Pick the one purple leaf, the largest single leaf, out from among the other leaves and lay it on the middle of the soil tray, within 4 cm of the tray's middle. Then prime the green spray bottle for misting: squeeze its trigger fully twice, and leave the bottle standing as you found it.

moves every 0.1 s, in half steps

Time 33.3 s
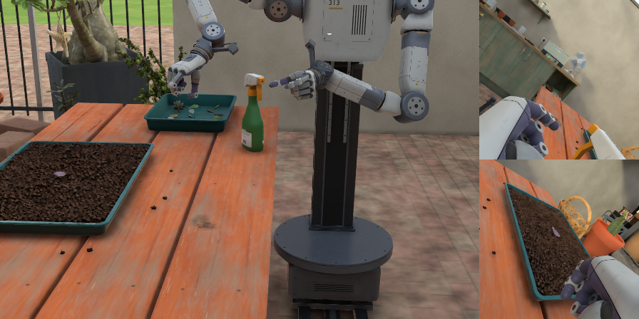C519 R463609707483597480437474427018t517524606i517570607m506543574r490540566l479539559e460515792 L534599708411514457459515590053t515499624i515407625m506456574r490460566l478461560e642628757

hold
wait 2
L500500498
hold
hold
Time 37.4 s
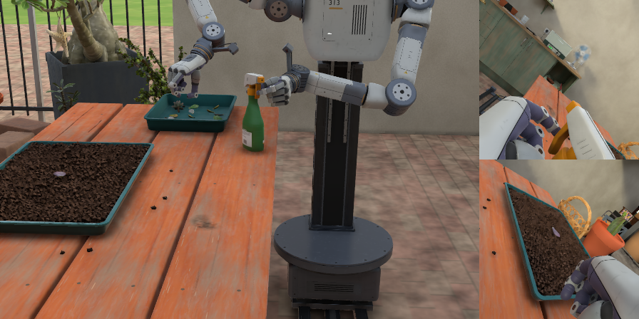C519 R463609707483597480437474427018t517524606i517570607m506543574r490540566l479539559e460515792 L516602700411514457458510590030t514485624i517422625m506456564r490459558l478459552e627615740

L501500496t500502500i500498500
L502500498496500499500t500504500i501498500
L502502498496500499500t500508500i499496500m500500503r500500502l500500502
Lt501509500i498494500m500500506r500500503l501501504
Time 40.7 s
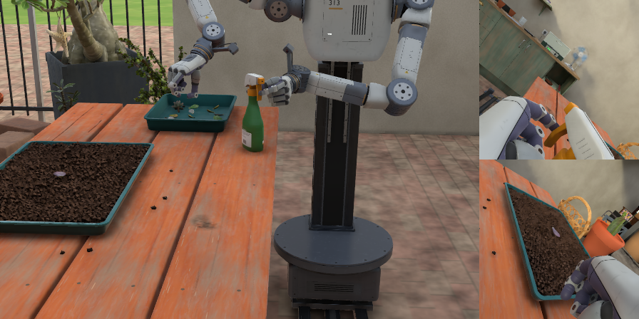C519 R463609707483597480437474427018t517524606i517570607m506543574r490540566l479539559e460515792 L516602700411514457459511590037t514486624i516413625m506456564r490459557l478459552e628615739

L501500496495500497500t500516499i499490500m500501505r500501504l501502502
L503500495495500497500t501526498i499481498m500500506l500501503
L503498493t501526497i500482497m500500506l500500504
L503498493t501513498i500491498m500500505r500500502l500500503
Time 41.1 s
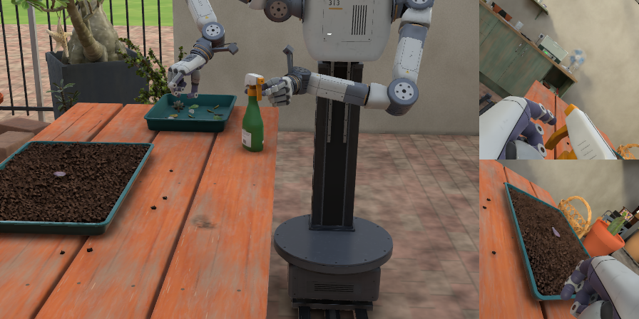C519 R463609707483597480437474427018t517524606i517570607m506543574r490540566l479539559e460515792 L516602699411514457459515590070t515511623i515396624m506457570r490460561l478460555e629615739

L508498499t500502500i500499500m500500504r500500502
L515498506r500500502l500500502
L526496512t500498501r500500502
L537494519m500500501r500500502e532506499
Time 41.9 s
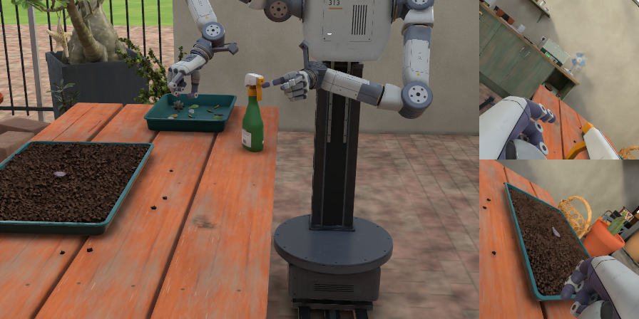C519 R463609707483597480437474427018t517524606i517570607m506543574r490540566l479539559e460515792 L531598705411514457459515590072t515512623i515395624m506457574r490460566l479461560e641617739

L565472531e551506502
L561474529e545504503
L537482521
L515492508
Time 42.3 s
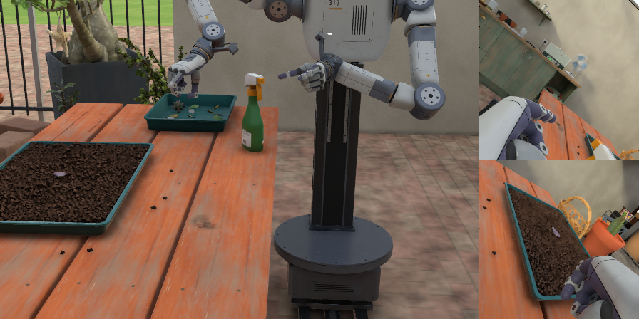C519 R463609707483597480437474427018t517524606i517570607m506543574r490540566l479539559e460515792 L542593710411514457459515590072t515512623i515395624m506457574r490460566l479461559e650618739

L500500500
hold
hold
hold
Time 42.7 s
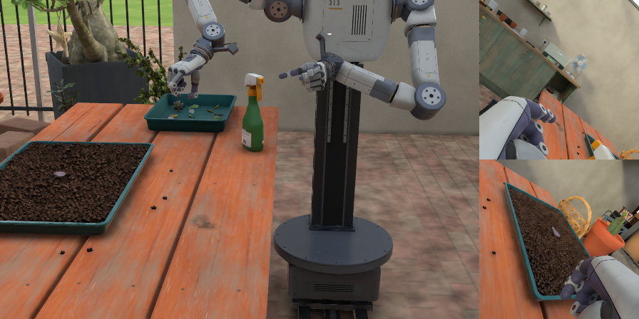C519 R462609707483597480437474427018t517524606i517570607m506543574r490540566l479539559e460515792 L542593711411514457459515590072t515512623i515395624m506457574r490460566l479461559e650618739

hold
hold
hold
hold
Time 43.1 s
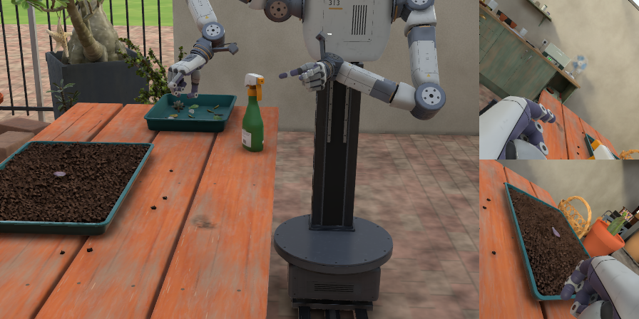C519 R463609707483597480437474427018t517524606i517570607m506543574r490540566l479539559e460515792 L542593711411514457459515590072t515512623i515395624m506457574r490460566l479461559e650618739

hold
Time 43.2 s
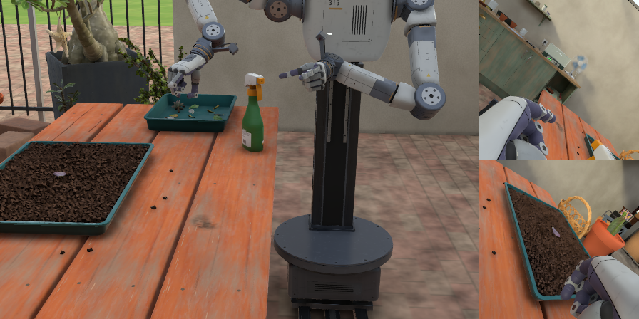C519 R463609707483597480437474427018t517524606i517570607m506543574r490540566l479539559e460515792 L542593711411514457459515590072t515512623i515395624m506457574r490460566l479461559e650618739

hold
hold
hold
hold
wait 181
done
